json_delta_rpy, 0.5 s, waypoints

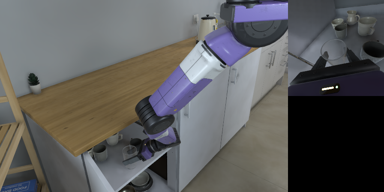R 684 -327 588, 81 -18 -55, -22 -98 0, 66. Camera 571 540 1365, 1 -89 -45, -100 1 -6

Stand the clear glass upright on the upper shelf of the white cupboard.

{"arm": {"position": {"x": 29.6, "y": -6.4, "z": -21.6}, "rotation": {"roll": 0.0, "pitch": 0.0, "yaw": -1.0}, "grip": 0.51}}
